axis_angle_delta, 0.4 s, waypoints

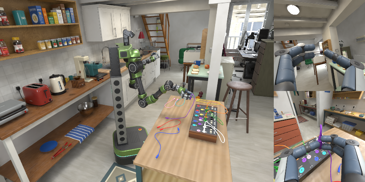R 466 -639 271, 29 -93 -23, -94 -32 9, 2, tips 0 -7 126, 12 11 130, -12 11 130. L 502 470 448, 69 52 51, 69 -69 -22, 21, tips 0 20 130, 12 -18 131, -12 -18 131. Base. Camera -171 -1774 877, 15 91 -39, 98 -18 -5

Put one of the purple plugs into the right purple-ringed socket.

right position: 3.3 -5.5 -5.2; rotation: -0.11 -0.12 0.99 29.0; gripper: 0.0; thumb: 0.0 1.8 -1.3; index: 0.0 -1.7 -1.1; middle: 0.0 -1.8 -1.2
left position: 0.0 0.0 0.0; gripper: 2.1; thumb: 0.0 0.0 0.0; index: 0.0 0.0 0.0; middle: 0.0 -0.1 0.0
base: 0.0 0.0 0.0
